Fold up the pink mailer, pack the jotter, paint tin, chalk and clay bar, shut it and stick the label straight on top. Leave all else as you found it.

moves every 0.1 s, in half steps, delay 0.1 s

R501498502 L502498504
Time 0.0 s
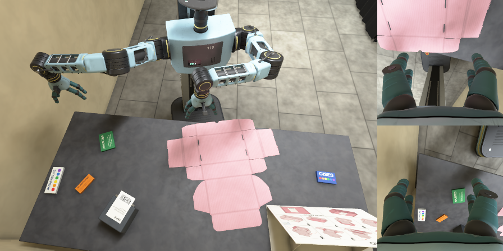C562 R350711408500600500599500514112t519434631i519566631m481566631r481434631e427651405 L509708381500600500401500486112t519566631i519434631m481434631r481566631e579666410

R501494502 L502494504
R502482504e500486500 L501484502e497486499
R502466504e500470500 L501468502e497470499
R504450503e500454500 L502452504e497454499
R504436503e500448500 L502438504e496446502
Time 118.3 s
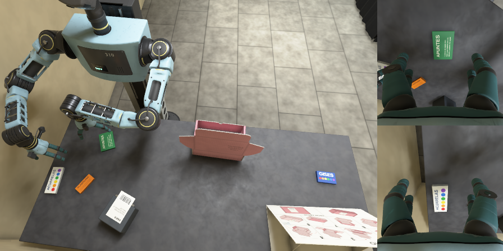C562 R328738342501600500600499494112t518434631i519566631m481566632r481434631e300690413 L381728369500600500596500529112t519566631i519434631m481434631r481566631e456684358

hold
R501512464t500506500i500494500m500494500r500506500 L508540503t500494500i500506500m500506500r500494500
R499526428t500512500i500488500m500488500r500512500 L513582505500498500500t500488500i500512500m500512500r500488500
R502536404t500512500 L515608504t500488500i500512500m500512500r500489500
R501538402499498503500t500511499i500490499m500490499r500510499 L515606504t500499501i500503501m500503501r500498501
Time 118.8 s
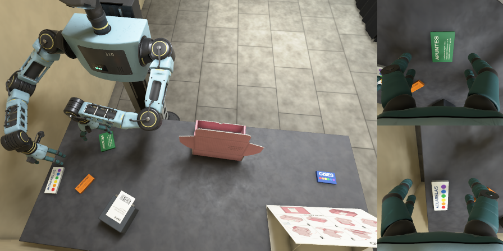C562 R328742333501600501600499494095t518445631i519556632m481557632r481444632e305691406 L382739369500600500596500529096t519555631i519444631m481444631r481556632e458689360

R501536413t500511499i500490499m500490499r500510499 L513592505500498500500t500495501i500509501m500508501r500492501
R500534425t500505500i500489500m500490500r500510500 L511576504t500499500i500501500m500501500r500499500
R500534443t500505501i500495500m500496500r500504500 L506562504t500494499i500507500m500507500r500493500
R500534458t500503500i500495500m500496500r500505500 L504552503t500493500i500510501m500510501r500490501
R501534473t500502500i500498500m500498500r500502500 L501542502t500500499i500499499m500499499r500500499
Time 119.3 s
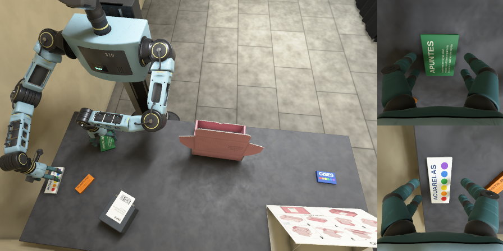C562 R327749319501600501600500495075t518455631i519546631m481547631r481454631e315690395 L384754369500600500595500530086t519551632i519449632m481450632r481551632e459694363

R501534488t500505500i500492500m500492500r500508500 L502532504
R503530496t500502500i500498500m500499500r500502500
R503530501t500499500i500501500m500499500 Lt500502500
R503528501t500498500i500502500
R501526502 L503500501
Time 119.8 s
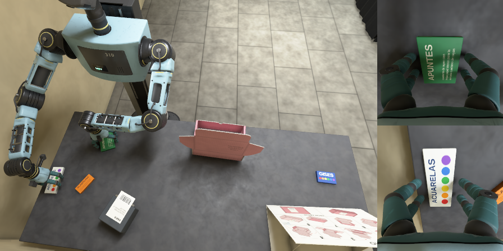C562 R327757316500600500600500495069t518457631i519543631m481543631r481458631e320691392 L383759369500600500595500530089t519553631i519448631m481448631r481552631e459696364

R501518502r500499500
hold
hold
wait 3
R502500504t500506500i500494500m500495500r500506500 L501500502t500494500i500506500m500506500r500495500
R502502504t500512500i500488500m500489500r500512500 L501502502t500488500i500512500m500512500r500489500
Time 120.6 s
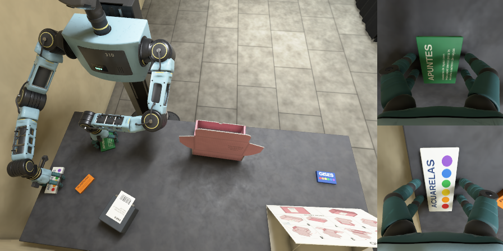C562 R327759316500600500600500495069t518457631i519543631m481543631r481457631e321692391 L384759369500600500595500530089t519553631i519448631m481448631r481552631e459696364

Rt500512500i500488500m500489500 Lt500488500i500512500m500512500r500489500
Rt500506500i500490500m500489500r500510500 L503502501t500490500i500511500m500510500r500489500
R503498501t500502499i500496499m500496499r500503499 Lt500499500i500503500m500503500r500498500
Rt500506498i500490498m500492498r500508498 Lt500495500i500509500m500508500r500493500
Rt500509498i500487497m500488497r500512497 Lt500492500i500514500m500514500r500488500
R503494501m500488498r500512498 L501496502m500513500
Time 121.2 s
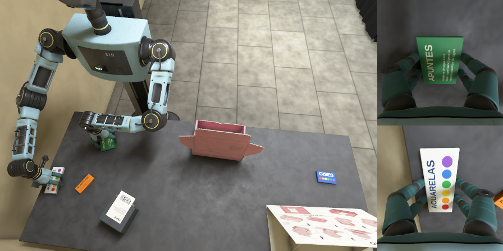C562 R327760316500600500600500495051t518467631i519534631m481534631r481467631e321692391 L384760369500600500595500530071t519543631i519456631m481456631r481544631e459696365

R502478504i500487498 L503476501
R502460504 L503454501
R501444502 L502436499500510500500
R499436503 L498428492500520500500e498464477
R488430503500498500500 L493424470500538500500
